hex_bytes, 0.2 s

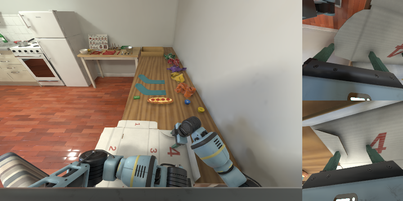R 141 617 325, -27 95 13, -6 12 -99, 80. L 146 623 100, 29 95 10, 4 -12 99, 106. Base. Head 0 41. Camera 638, 0 66 75, 100 0 0

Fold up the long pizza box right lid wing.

8008008008008008004837E98307BD8118027F0112800800800800800
